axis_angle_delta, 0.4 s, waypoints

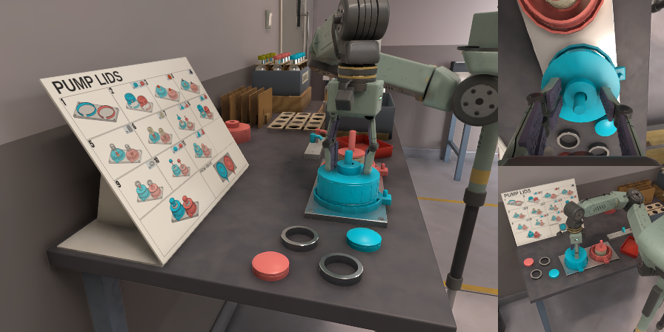R 550 173 87, 0 0 -100, -89 46 0, 53. Base. Camera 712 797 315, 4 -94 -35, -100 -3 -2

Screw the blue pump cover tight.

position: 0.0 0.0 0.0; gripper: 3.7
base: 0.0 0.0 0.0
